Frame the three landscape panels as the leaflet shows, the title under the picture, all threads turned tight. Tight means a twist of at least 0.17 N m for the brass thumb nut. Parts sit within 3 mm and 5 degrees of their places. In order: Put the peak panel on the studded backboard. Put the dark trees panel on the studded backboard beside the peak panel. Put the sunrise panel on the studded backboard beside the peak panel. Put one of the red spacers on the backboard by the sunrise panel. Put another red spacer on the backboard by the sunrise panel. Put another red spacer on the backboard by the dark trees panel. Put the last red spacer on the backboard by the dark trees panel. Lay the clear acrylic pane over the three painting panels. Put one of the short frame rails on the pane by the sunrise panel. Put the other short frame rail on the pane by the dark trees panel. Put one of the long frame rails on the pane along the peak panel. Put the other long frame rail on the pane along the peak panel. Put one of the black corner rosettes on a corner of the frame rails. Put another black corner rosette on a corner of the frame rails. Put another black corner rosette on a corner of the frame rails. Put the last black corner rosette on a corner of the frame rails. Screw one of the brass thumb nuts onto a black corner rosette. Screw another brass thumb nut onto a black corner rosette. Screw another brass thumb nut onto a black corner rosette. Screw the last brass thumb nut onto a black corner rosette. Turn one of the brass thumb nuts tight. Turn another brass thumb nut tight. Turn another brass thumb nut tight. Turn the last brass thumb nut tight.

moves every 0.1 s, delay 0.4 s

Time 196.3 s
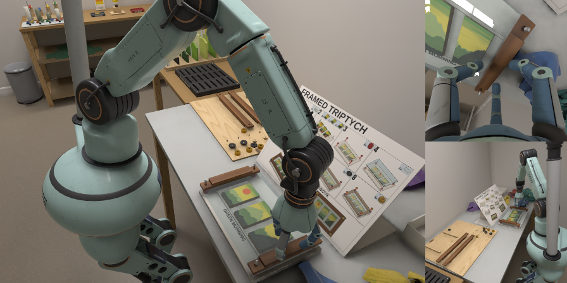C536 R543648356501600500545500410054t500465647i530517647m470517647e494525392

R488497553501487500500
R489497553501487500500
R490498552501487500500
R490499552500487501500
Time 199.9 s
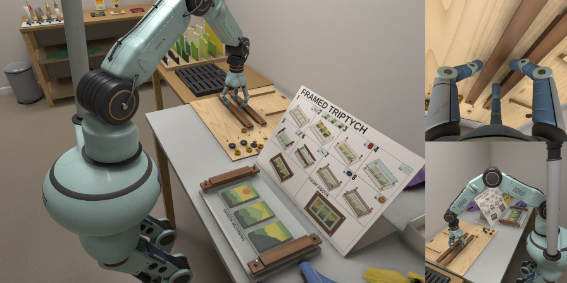C536 R523655537500600500592500539055t500465647i530517647m469518647e484539482

R500512499
R500510500
R500505500
R500502500
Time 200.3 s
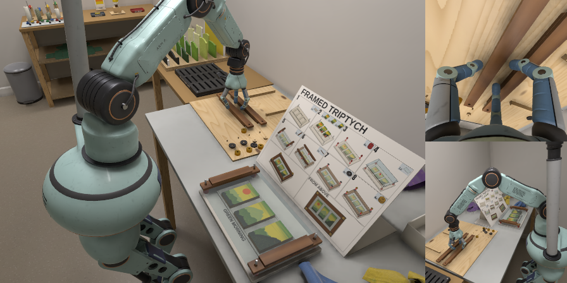C536 R524658537500600500592500539055t500465647i530517647m469518647e485540482

hold
hold
hold
Rt500512500i492495500m509495500
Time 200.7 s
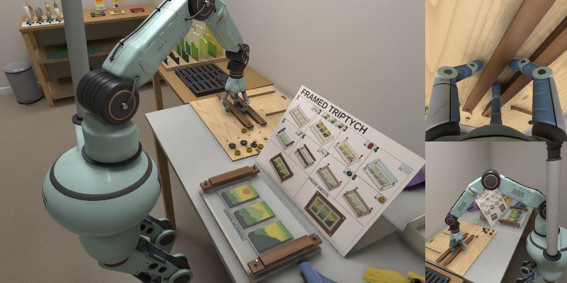C536 R524662536500600500592500538055t500465647i530517647m469518647e486542483

hold
Rt500511500i491495500m509495500
Rt500510499i493496499m507495499
Rt500514498i491494499m510493498
Rt500516496i491492498m510491496
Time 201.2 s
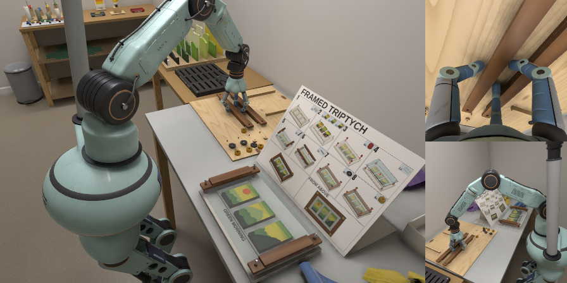C536 R524662536500600500592500538045t500471647i527515647m473515647e486542483

Rt500519494i491490497m510488495
Rt500521491i491487495m509485494
Rt500521489i492485494m507483494
hold
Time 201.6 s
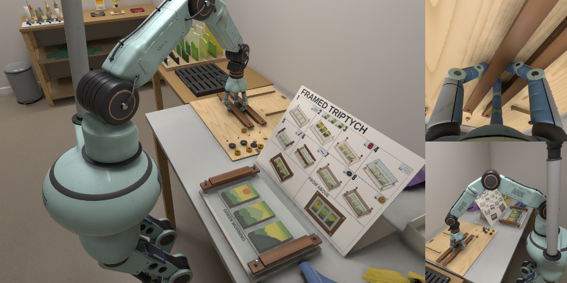C536 R524662536500600500592500538035t500476649i521515648m480515648e486542483

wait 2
R499487496
R497474490
R494467476
R492468461
R492473452
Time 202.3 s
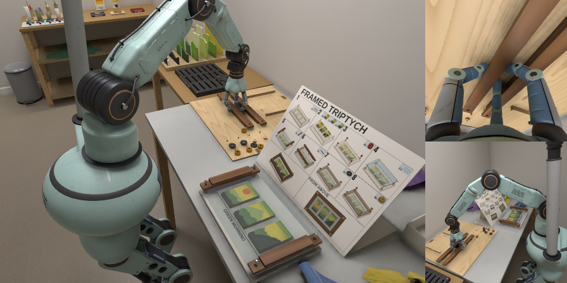C536 R524662537500600500592500539032t500476648i519514648m480514647e486542483

R493479449499499501500
R495484448
R497487447
R499489445499500501500
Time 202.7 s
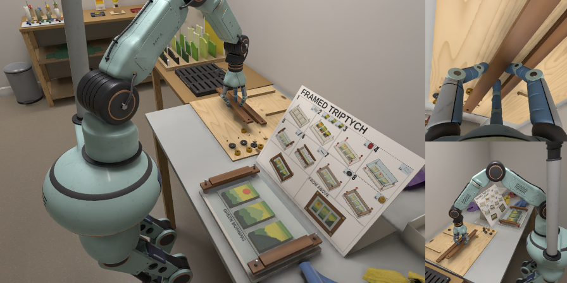C536 R521649526500600501592500538032t500476648i519514647m480514647e482529474

R500490444
R502492445499500501500
R504494445
R506495445499499501500
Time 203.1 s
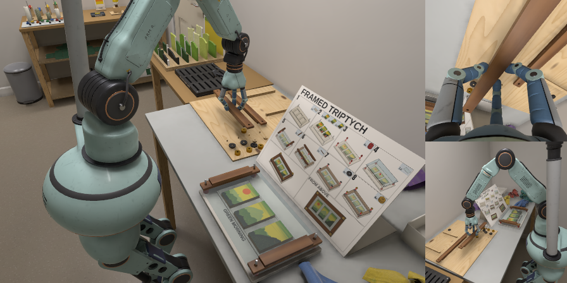C536 R519642504500600501592500539032t500476648i519514647m480513647e478517460

R508495445
R510496445
R511498446
R513499446498500501500
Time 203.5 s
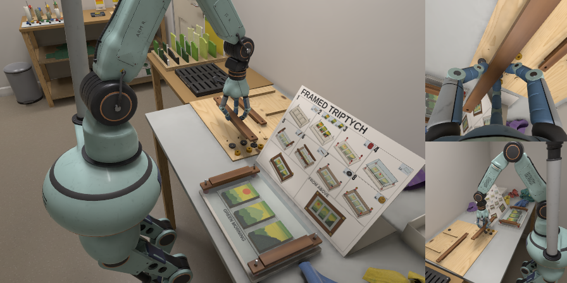C536 R519639479499600500592501539032t500476648i519514647m480513647e475509448

R515500447
R518501447
R520502447
R521504447499499501500
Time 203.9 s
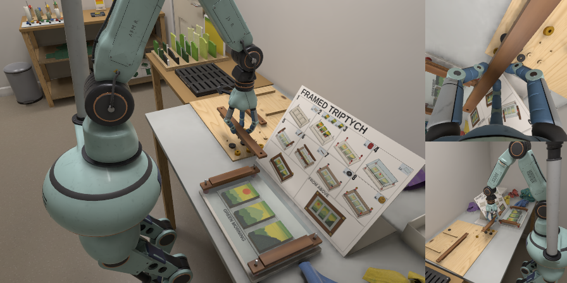C536 R523637455498600500592502540032t500476648i519514647m480513647e474506438

R523505448
R525507449
R526508451
R526511455
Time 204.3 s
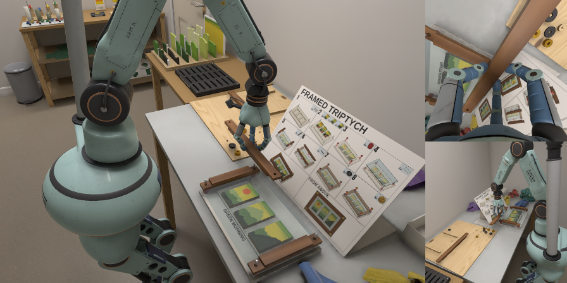C536 R530637432497600499592503540032t500476648i519514647m480513647e478507430

R525514460499500500500
R520515472
R513514483
R506510493
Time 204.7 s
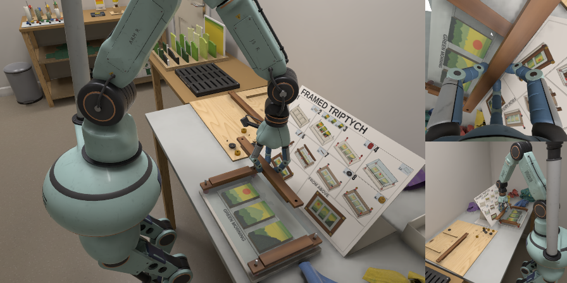C536 R540640410496600499591504541032t500476648i519514647m480513647e487513421

R502504498
hold
hold
R499501500499498500500
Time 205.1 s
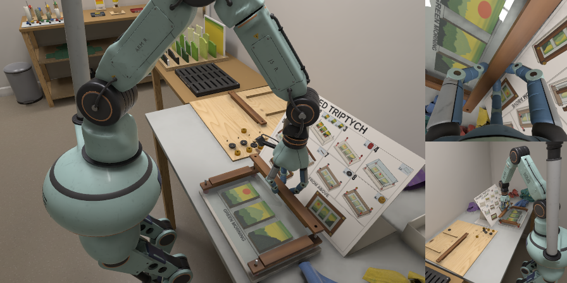C536 R549646397496600499591505541032t500476648i519514647m480513647e495520414

R498502500499497500500
R499502500
R500502500
R500504500
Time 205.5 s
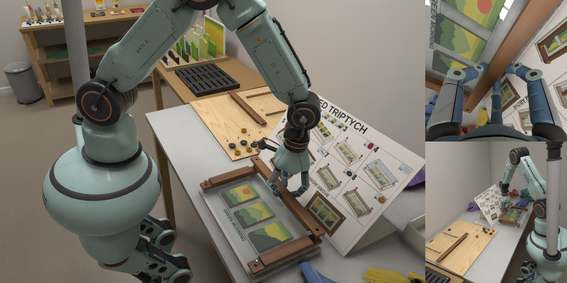C536 R549647396496600498591504541032t500476648i519514647m480513647e496521414

R500506500
R500507500
R501506500
R501506500
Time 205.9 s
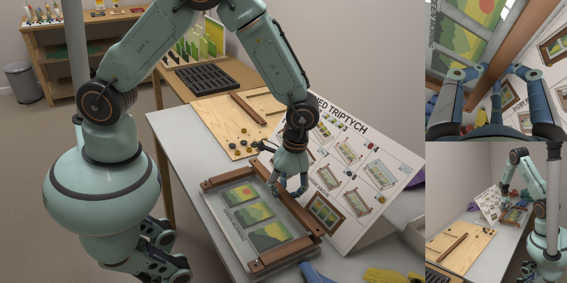C536 R549649396496600497590505543032t500476648i519514647m480513647e496521414

R500507501
R500505501
R500503500
hold
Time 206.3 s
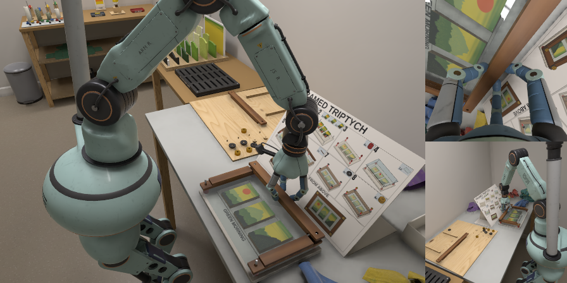C536 R549651396496600497590505543032t500476648i519514647m480513647e498523414

hold
hold
R499501500501500498500
R499503500502499496500
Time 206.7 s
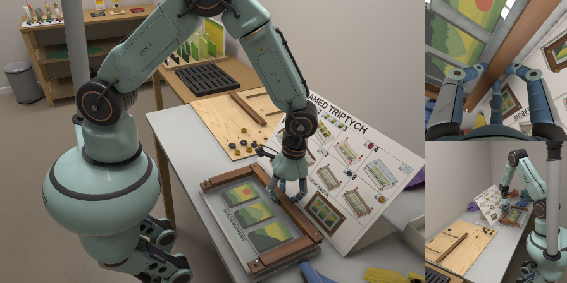C536 R549654396496600497590505543032t500476648i519514647m480513647e499524413

hold
R499502500501500499500
hold
hold
Rt500503499i501498499m500499499
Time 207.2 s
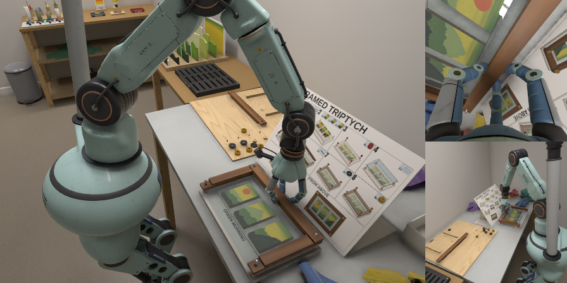C536 R549654396499600499590501544032t500476648i519514647m480513647e499524413

Rt500501500i500499500m500499500
Rt500499500i501500500m499500500
Rt500498500i502501500m498501500
Rt500496499i504502500m496502500
Rt500490498i511504499m489504499
R500500500500500499500t500492498i510502499m491503499
Rt500496499i506500499m495501499
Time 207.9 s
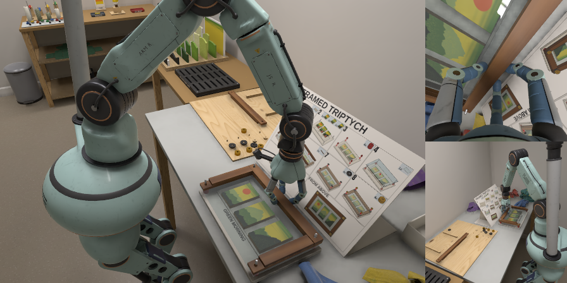C536 R549655396500600500590500544036t500473648i520516647m479515648e499523413

R500499500m499500500
R500494500t500501500i500499500m501499500
R500489500
R500488500
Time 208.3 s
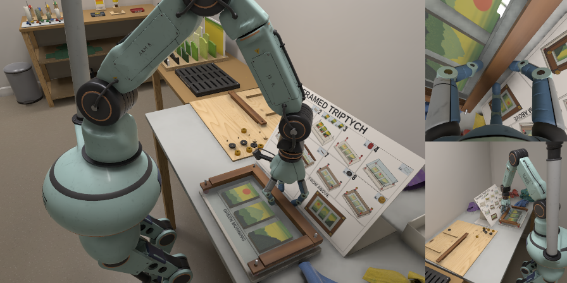C536 R549655396501600500590499544054t500465646i529518646m470518647e499523413

R500490500500500501500
R500494500
hold
hold
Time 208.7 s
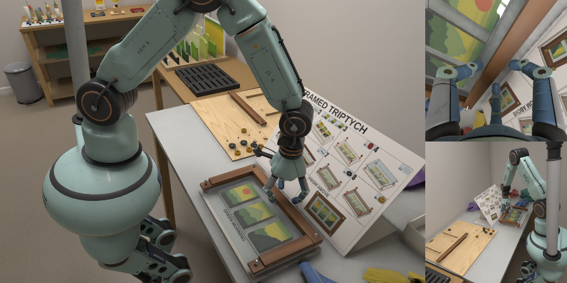C536 R549652396501600500590499544053t500465646i530517646m470517647e497522413

hold
R494493510m499500500
R488486522
R483485535500501500500
R480488545
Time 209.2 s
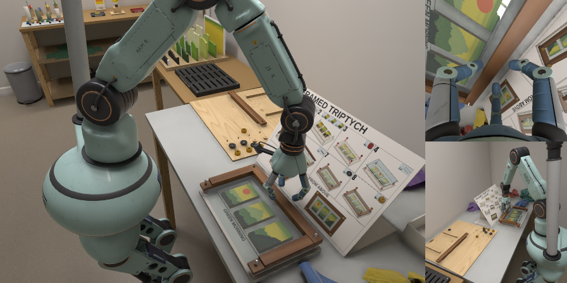C536 R549649396500600500590500544053t500465646i530517646m471517647e496521413

R480492549
R481494550
R482495552
R484496553501501500500
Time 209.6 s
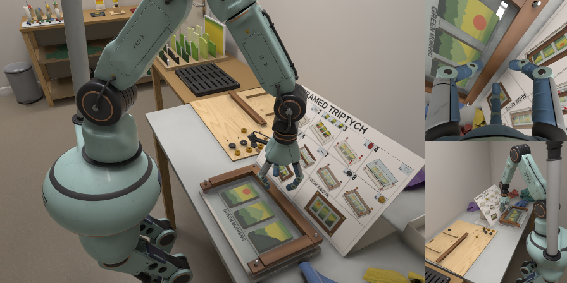C536 R544645405500600500590500543053t500465646i530517646m470517647e491516418

R487497552
R489498553
R490499554
R491499554501501500500
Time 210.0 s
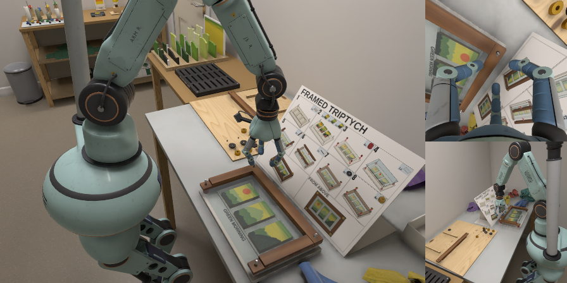C536 R536642427500600499590500543053t500465646i530517646m470517647e483510428

R493500555
R495501554
R496502554
R498502555501501500500
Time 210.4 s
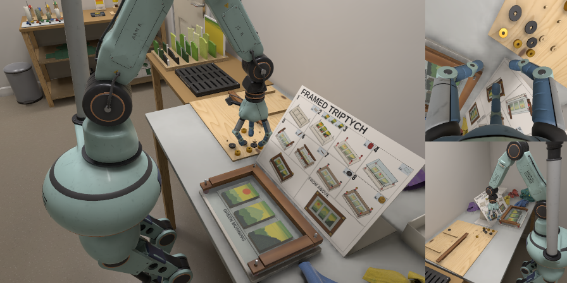C536 R530641451500600499591500542053t500465646i530517646m470517647e480509437

R500503554
R501504554
R503505554
R505505554
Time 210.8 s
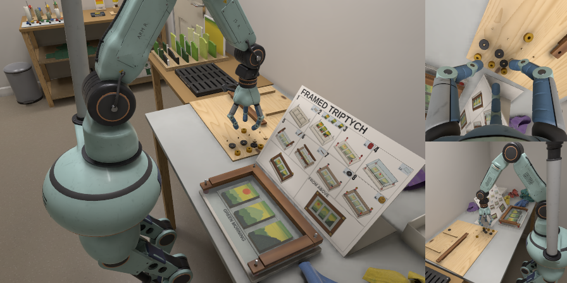C536 R528641475501600500591500541053t500465646i530517646m470517647e480512447

R507506554501501500500
R508508553
R510510552
R512511551
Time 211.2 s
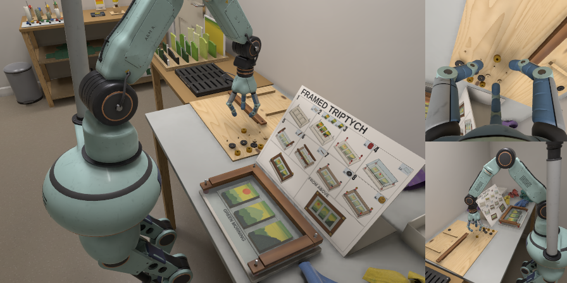C536 R528643499500600500591500541053t500465646i530517646m470517647e482519459

R513514548501501500500
R512517541
R510518530
R507517517
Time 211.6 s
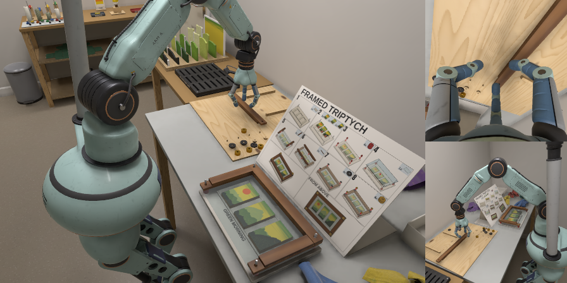C536 R532646522500600500592500540053t500465646i530517646m470517647e486530472

R503511507
R501504502
hold
hold
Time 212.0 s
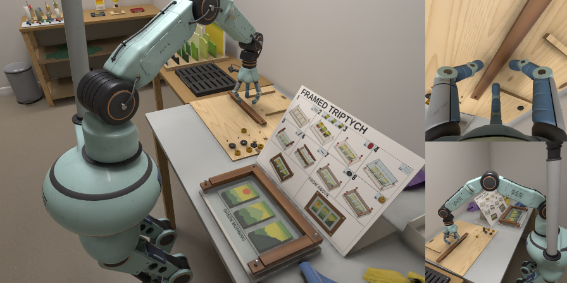C536 R537653540500600500592500539053t500465646i530517646m470517647e489546483

R500505499
R501509499
R501512500
R500512500
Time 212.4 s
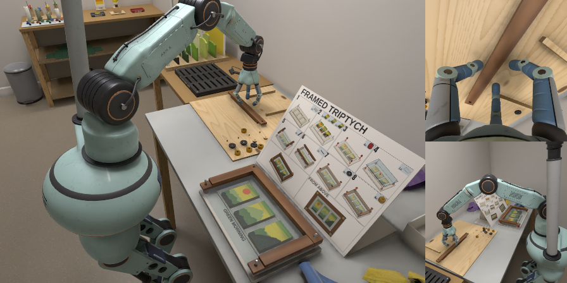C536 R538656542500600501592500539053t500465646i530517646m470517647e490550484

R500509500
R500505500
R500503500
hold
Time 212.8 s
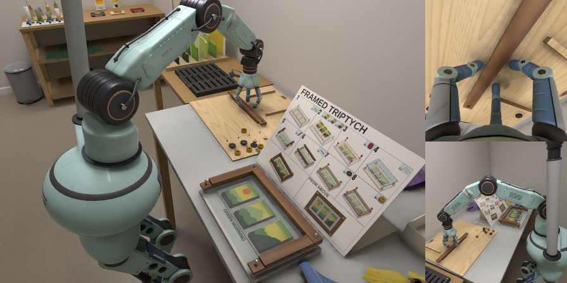C536 R538660542500600501592500539053t500465646i530517646m470517647e491552485

hold
hold
Rt500512501i492496501m508496501
R500500500499501500500
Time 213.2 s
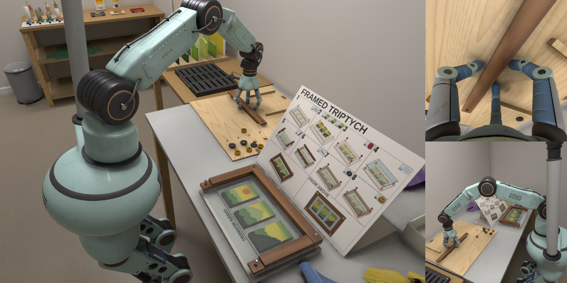C536 R538662542500600501592500539053t500465646i530517646m470517647e491553485

Rt500511500i492495500m509495500
R500500500500500500500t500510499i493495499m508495499
R500500500t500514497i490493498m509493498
Rt500517495i490491497
Rt500520491i490489495
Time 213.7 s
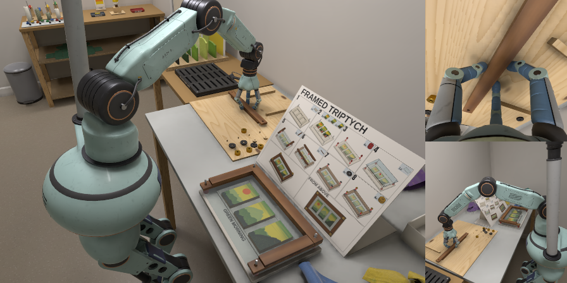C536 R538662542500600500592500538040t500474648i524515648m475515648e491553485

Rt500520490i491486494m506493497
Rt500519490i493483494
hold
hold
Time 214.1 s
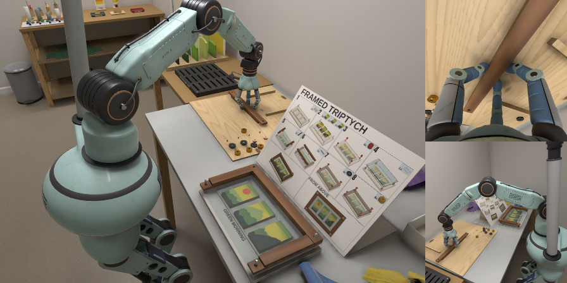C536 R538662542500600500592500538034t500476649i520515648m479516648e491553485

hold
R500485498
R499470495
R497459486
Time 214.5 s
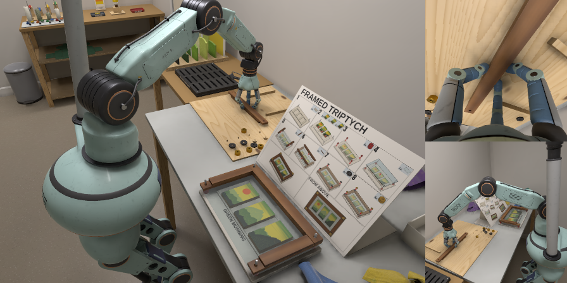C536 R538662542500600500592500538033t500477647i520515648m480516648e491553485

R496455476
R495459467500500499500
R494465460
R492470455500499500500
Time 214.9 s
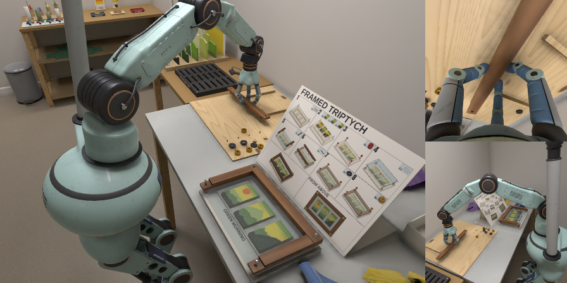C536 R537653540500600500592500538033t500477647i521514648m481517648e490549484

R492475453
R492478450
R492482449
R491484448499500500500
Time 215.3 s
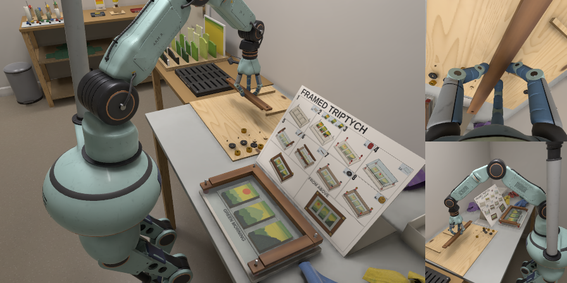C536 R535636525501600501592498539033t500477647i521514648m481517648e485530472

R492487448
R492489448
R492491448
R491492446500500500500
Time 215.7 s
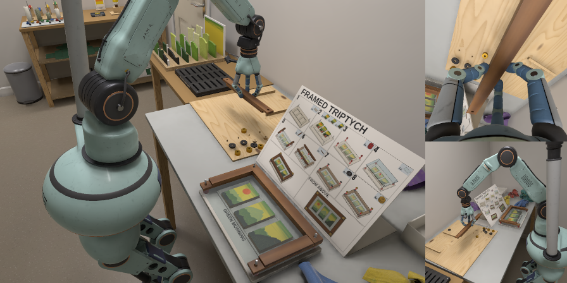C536 R531627503502600501592498539033t500477647i521514648m481517648e478516458

R491493446
R491495447
R492497447499500500500
R492498446499499499500
